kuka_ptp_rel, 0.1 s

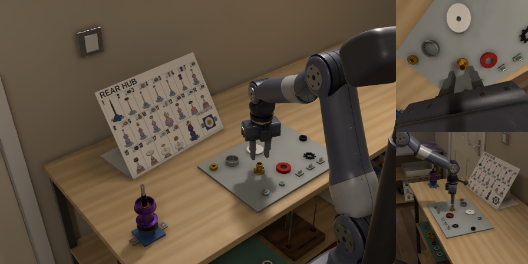R joints 13 34 83 0 63 10, 515 -103 77, 1 0 -100, -40 -92 0, 34. Torso joints 426. Base. Camera -348 741 938, 69 -49 -54, -60 -80 -4

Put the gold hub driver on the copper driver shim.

PTP_REL {A1 -0.04, A2 0.82, A3 0.42, A4 -0.01, A5 -1.22, A6 1.18}
